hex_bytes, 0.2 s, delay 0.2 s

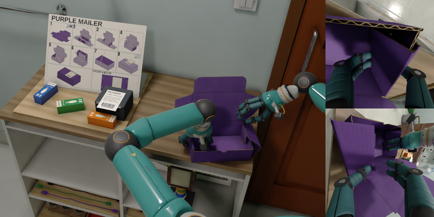R 325 863 990, -72 70 3, -69 -70 -16, 34, tips 0 -29 146, 12 23 147, -12 23 147. L 153 974 960, -3 95 31, -99 1 -12, 38, tips 0 29 145, 12 -25 145, -12 -27 147. Base. Camera 995, 2 64 76, 100 -4 0

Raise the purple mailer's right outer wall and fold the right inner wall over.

81E6047117A38087FFC1080082C7F6800800800800800800800800800800800800B15800800800800800800800800800800800800
